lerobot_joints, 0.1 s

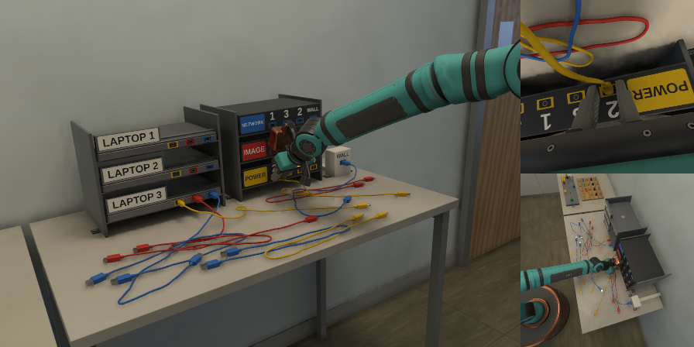R joints -20 7 107 -27 18 33, 829 248 65, 75 12 -65, -16 99 0, 24. Camera -329 789 471, 88 -37 -30, -40 -92 -5
{"j1.pos": -20.1, "j2.pos": 7.4, "j3.pos": 107.5, "j4.pos": -27.3, "j5.pos": 18.2, "j6.pos": 33.4, "grip.pos": 22}

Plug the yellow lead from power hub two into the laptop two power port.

{"j1.pos": -20.2, "j2.pos": 7.2, "j3.pos": 107.4, "j4.pos": -27.6, "j5.pos": 18.7, "j6.pos": 33.8, "grip.pos": 22}
